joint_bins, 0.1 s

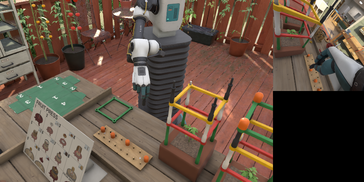R joints 35 21 94 12 -91 12, 573 -376 291, 1 -1 -100, 97 -23 2, 5, tips 15 37 124, 23 57 126, 6 57 125, -10 42 56, -22 42 51. Torso joints 399. Base. Camera 1276 -650 869, -76 26 -59, 32 95 0

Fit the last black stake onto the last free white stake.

137 118 127 118 122 125 0 128 128 128 128 128 128 128 128 128 128 128 128 128 128 128 128 128 128 128
